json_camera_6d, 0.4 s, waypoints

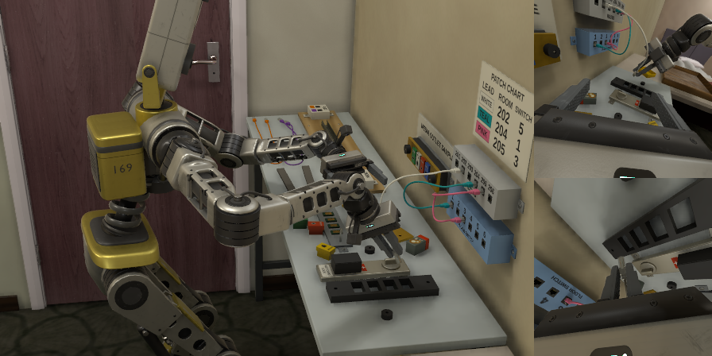R 285 163 1626, 55 70 46, -82 33 47, 12. L 242 15 1814, 44 51 -74, -89 19 -40, 110. Base. Camera 939, 0 -91 -42
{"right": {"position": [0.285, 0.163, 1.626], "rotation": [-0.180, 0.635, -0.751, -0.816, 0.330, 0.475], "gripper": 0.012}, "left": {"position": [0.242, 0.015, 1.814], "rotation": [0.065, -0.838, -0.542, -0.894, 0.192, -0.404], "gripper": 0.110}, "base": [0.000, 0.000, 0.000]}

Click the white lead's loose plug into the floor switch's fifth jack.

{"right": {"position": [0.306, 0.151, 1.601], "rotation": [0.377, 0.259, -0.889, -0.649, 0.759, -0.054], "gripper": 0.000}, "left": {"position": [0.242, 0.015, 1.814], "rotation": [0.065, -0.837, -0.543, -0.894, 0.192, -0.405], "gripper": 0.110}, "base": [0.000, 0.000, 0.000]}
